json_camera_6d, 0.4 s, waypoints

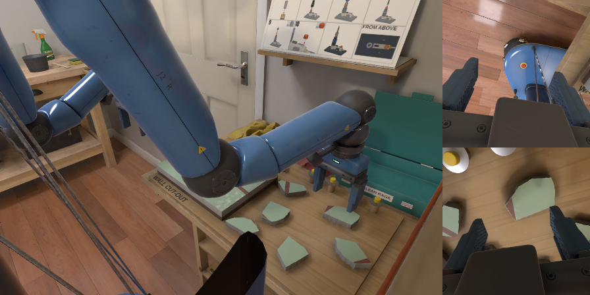R 273 115 657, 3 86 50, 59 39 -71, 83. L -298 -69 945, 4 86 50, 78 29 -56, 94. Base. Camera 1318, -4 -86 -50
{"right": {"position": [0.273, 0.115, 0.657], "rotation": [0.806, -0.321, 0.498, 0.591, 0.390, -0.706], "gripper": 0.083}, "left": {"position": [-0.298, -0.069, 0.945], "rotation": [0.627, -0.415, 0.659, 0.777, 0.287, -0.560], "gripper": 0.094}, "base": [0.000, 0.000, 0.000]}

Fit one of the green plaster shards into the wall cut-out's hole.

{"right": {"position": [0.294, 0.132, 0.655], "rotation": [0.826, -0.316, 0.467, 0.562, 0.396, -0.726], "gripper": 0.083}, "left": {"position": [-0.304, -0.066, 0.945], "rotation": [0.627, -0.413, 0.660, 0.778, 0.290, -0.558], "gripper": 0.094}, "base": [0.000, 0.000, 0.000]}
